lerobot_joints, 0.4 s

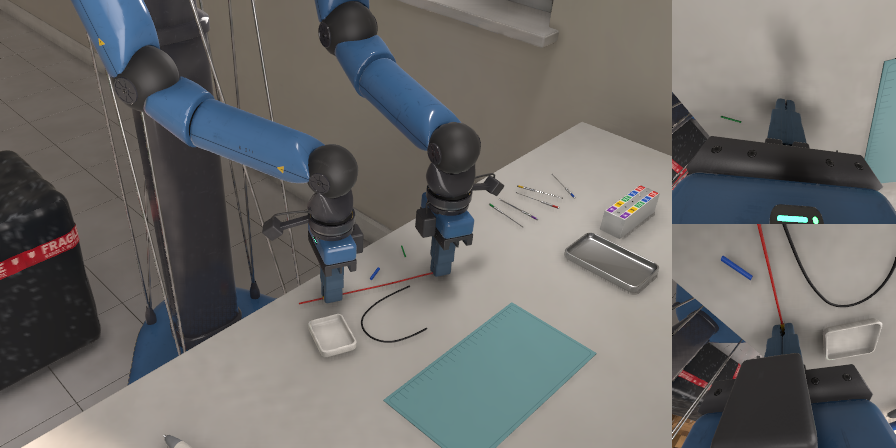R joints -28 14 68 0 -83 -44, 463 -12 812, 0 0 -100, 95 -31 0, 5. L joints -6 16 67 0 -83 -102, 521 167 817, 0 0 -100, 95 -31 0, 1. Torso joints 792. Camera 1155 -495 1552, -66 47 -58, 58 81 0
{"right_j1.pos": -28.1, "right_j2.pos": 14.1, "right_j3.pos": 68.5, "right_j4.pos": -0.2, "right_j5.pos": -82.6, "right_j6.pos": -43.8, "right_grip.pos": 5, "left_j1.pos": -6.2, "left_j2.pos": 15.7, "left_j3.pos": 67.0, "left_j4.pos": 0.1, "left_j5.pos": -82.9, "left_j6.pos": -101.9, "left_grip.pos": 1, "t1.pos": 792.4}

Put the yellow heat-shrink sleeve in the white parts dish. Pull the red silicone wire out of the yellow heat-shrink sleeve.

{"right_j1.pos": -28.1, "right_j2.pos": 14.1, "right_j3.pos": 68.3, "right_j4.pos": -0.2, "right_j5.pos": -82.6, "right_j6.pos": -43.8, "right_grip.pos": 7, "left_j1.pos": 1.7, "left_j2.pos": 18.9, "left_j3.pos": 62.4, "left_j4.pos": 0.0, "left_j5.pos": -81.4, "left_j6.pos": -109.7, "left_grip.pos": 0, "t1.pos": 792.4}
